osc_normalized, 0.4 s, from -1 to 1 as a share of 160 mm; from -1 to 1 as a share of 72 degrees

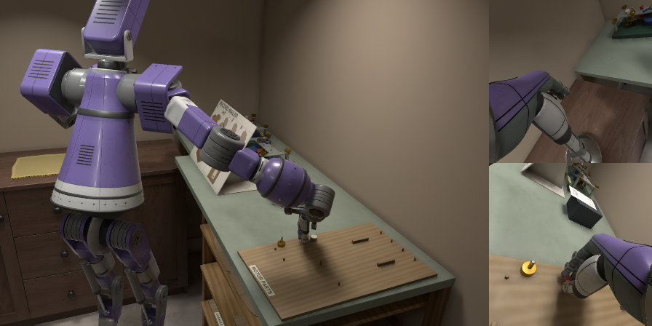R -36 -656 38, 4 0 -100, 98 18 4, 5, tips 15 36 124, 24 56 126, 7 55 125, -10 41 58. L 496 175 246, 0 0 -100, -100 0 0, 96, tips 15 12 123, 21 -106 124, 4 -106 125, -13 -107 122. Base. Camera -1098 -694 725, 90 20 -39, 23 -97 4

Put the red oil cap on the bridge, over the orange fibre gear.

[0.265, 0.110, 0.450, 0.004, -0.008, 0.026, 1.00, 0.006, 0.015, -0.006, 0.000, -0.007, -0.001, -0.001, -0.014, 0.001, 0.000, 0.007, -0.006, 0.000, 0.000, 0.000, 0.000, 0.000, 0.000, -1.00, 0.000, 0.000, 0.000, 0.000, 0.000, 0.000, 0.000, 0.000, 0.000, 0.000, 0.000, 0.000, 0.000, 0.000, 0.000]
